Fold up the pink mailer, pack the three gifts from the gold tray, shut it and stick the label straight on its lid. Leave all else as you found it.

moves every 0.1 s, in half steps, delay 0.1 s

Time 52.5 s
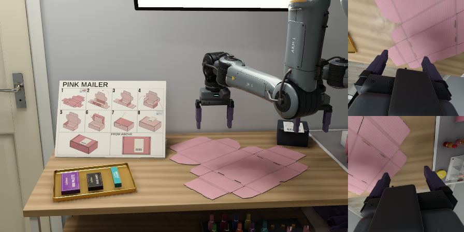C519 R619632591500600500600500506094e682573526 L533625581500600500600500506094e576576501

hold
B495501500
B483504500
B468508500
B456511500
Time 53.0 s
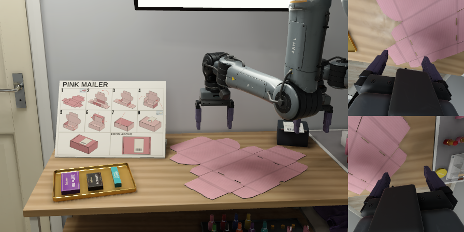C519 R618632584500600500600500506094e681573519 L532624574500600500600500506094e575576494

B451512500
B452512500
B459510500
B470507500
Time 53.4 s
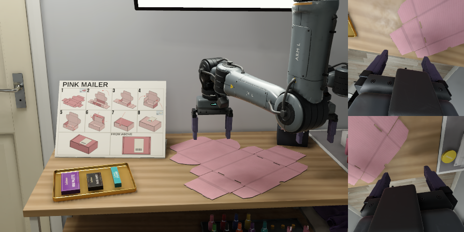C519 R614633562500600500600500506094e677573498 L528625552500600500600500506094e571576473

B486503500
B499505500
B505514499
B506526499
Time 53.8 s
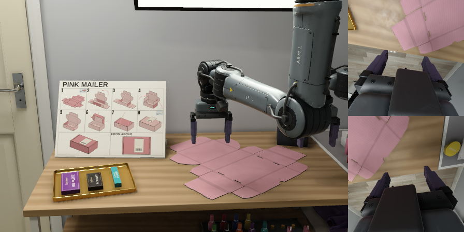C519 R612632560500600500600500506094e674573495 L526625550500600500600500506094e568576470

B507538499
B508548499
B510555498
B511559498
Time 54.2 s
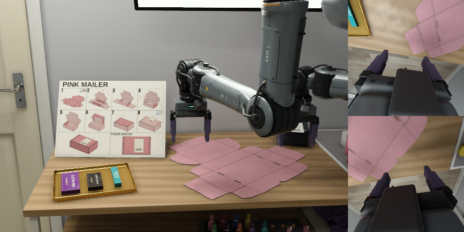C519 R591632562500600500600500506094e654573497 L505625552500600500600500506094e548576473

B511562498
B510562498
B510560498
B510555498
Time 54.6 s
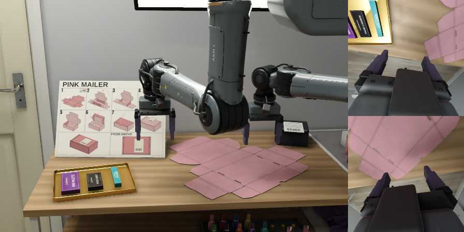C519 R561632566500600500600500505094e627573500 L475625557500600500600500505094e520576476

B509548499
B507539499
B505529499
B503517499
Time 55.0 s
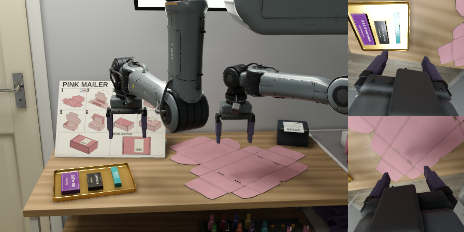C519 R546632568500600500600500505094e608573502 L460624559500600500600500505094e502576479

B501506500
hold
hold
hold
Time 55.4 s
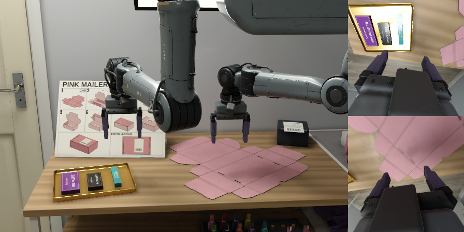C519 R545632568500600500600500505094e607573502 L459625559500600500600500505094e501576479

hold
hold
E497507
E482506
E454504
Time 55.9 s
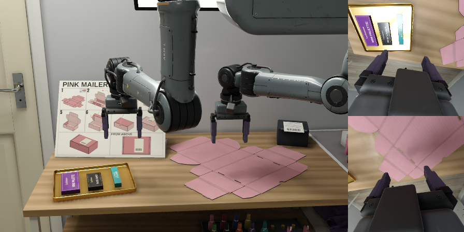C519 R545632568500600500600500505094e607573502 L459625559500600500600500505094e501576479

E421502
E391499
E369495
E359492
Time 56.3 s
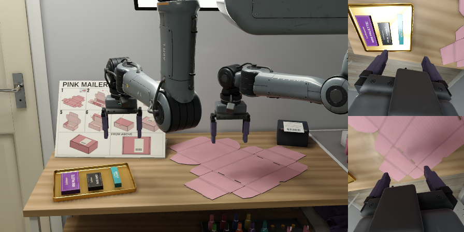C519 R545632568500600500600500505094e607573502 L459625559500600500600500505094e501576479

E360491
E374492
E400493
E434495
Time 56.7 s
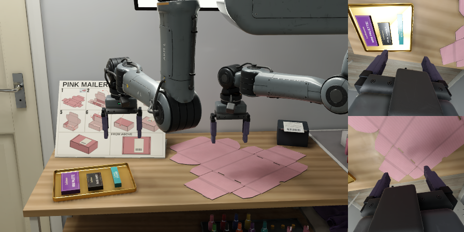C519 R545632568500600500600500505094e607573502 L459625559500600500600500505094e501576479

hold
hold
hold
hold
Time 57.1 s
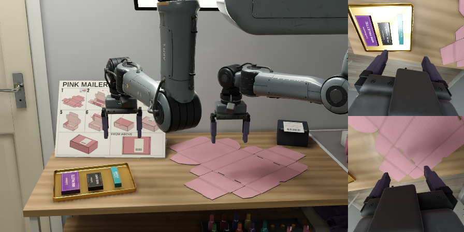C519 R545632568500600500600500505094e607573502 L459625559500600500600500505094e501576479

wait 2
R504500504500500500491 L506500502500500500491
R525500519504496500500 L530504507502504500500
R550502538506490498475 L559508515502510500475
R577502556508486498500 L591514522504514500500
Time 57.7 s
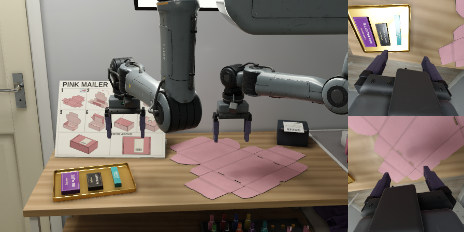C519 R552633574501600503600499510071e610573503 L468626562500600501600500500080e502576478

R589502570512484499477 L609516531506516502467
R597504575512482499500 L617516531504516500500
R597502575512482499483 L615516529504516500480
R595500574512482499500 L617516531506518500500
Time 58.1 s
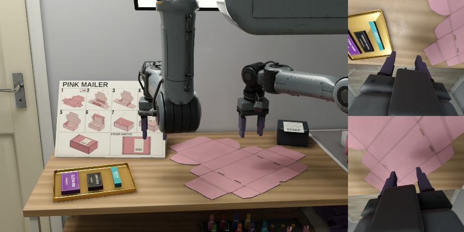C519 R571633588500599511598497521040e618573505 L490629568499600504599502489040e500576475

R597502575512484499483 L617518531506518500483
R597502575512484499500 L617516531506516500500
R593502572512482499490 L611514531504516500490
R577502562510484498500 L597512527504514498500
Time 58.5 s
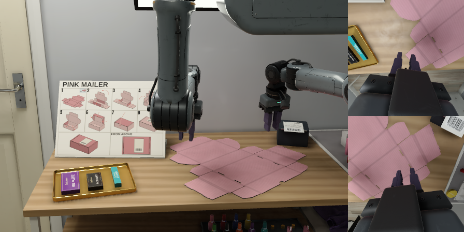C519 R592634604499598520594494534014e625572510 L516633574499600508597503476014e498576481

R560500547508490498500 L573510519504510498500
R531500523 L538506510502506500500
R510500506502498500500 L510502502
hold
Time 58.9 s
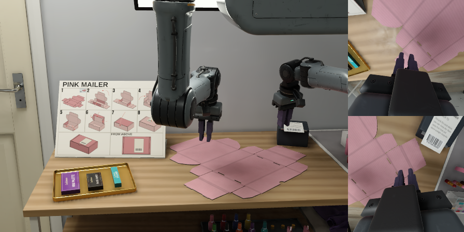C519 R600634611498597524592492539014e628571513 L526634577499600510596504471014e499576485

hold
hold
R500500500
R500514500 L500512500
R500538500 L500536500
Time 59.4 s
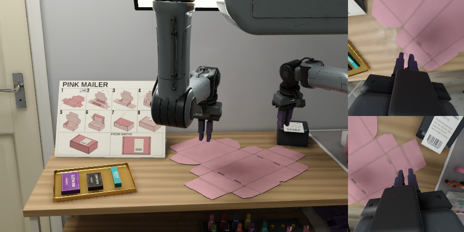C519 R600634611498597524592492538014e628571513 L526634577499599510596504471014e499576485

R500562500 L500562500
R500582498 L500582498
R500588498 L500588498
R500584500 L500584498
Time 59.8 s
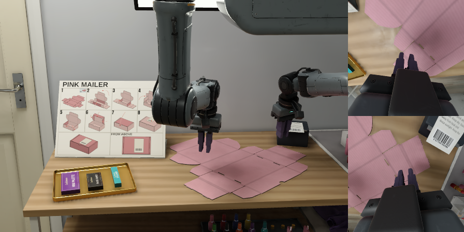C519 R600649611499597523592492538014e628569517 L526649577499600510596504471014e500576487

R498572500 L500572500
R500556500500500500500 L500556502
R500540500 L500542500
R500524500 L500526500
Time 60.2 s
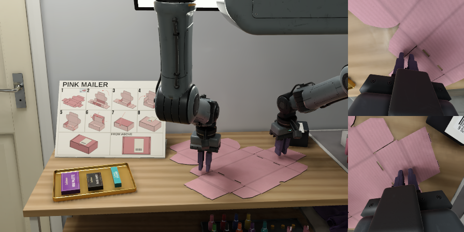C519 R600664611499597523592492538014e625567523 L526664577499600510596504471014e502575492

R500514496498500500500 L498512500
R502512490494500500500 L498508502
R505512480490500500500 L494508508
R507512470488500497500 L491506514
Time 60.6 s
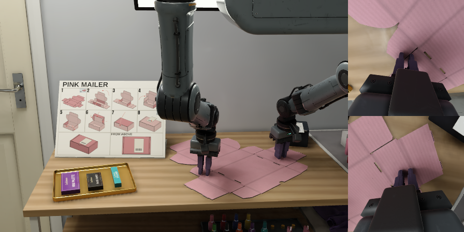C519 R600665611498598521592493539014e624566525 L526666577500600509596503471015e502575493

R510514460488500497500 L489508516500500500500
R508512456490500500500 L487508517
R506512456490500500500 L485508519
R502512456 L483508521500498502500
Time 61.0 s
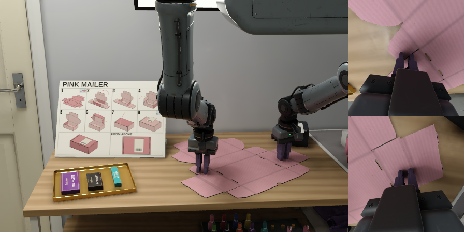C519 R601665605499599515592495538014e626568521 L524666581500600508596502470015e502574497

R500512456492498498500 L483508523
R498512456492498498500 L483508525
R498512458492500500500 L483508525
R498512458492500500500 L485508525
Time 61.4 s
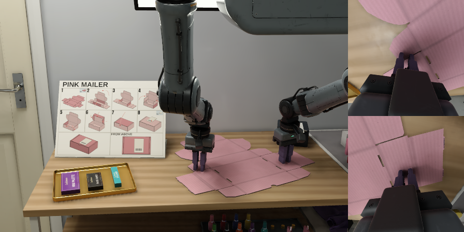C519 R601666599499599511592496539014e627570516 L521666586500600507596502471015e503572503

R498512460 L489508522504500500500
R500512466494498498500 L491508516
R499512474 L494508508504500502500
hold
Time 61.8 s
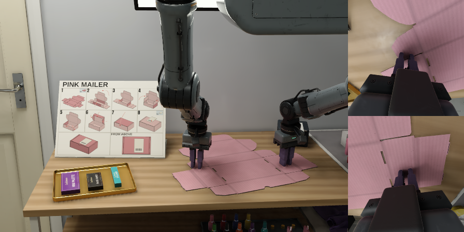C519 R601666594499600508592497539014e627571513 L520666591500600508595502470015e503571506

hold
hold
R499510480498500500500 L496508502
R497510474 L494508508504498500500
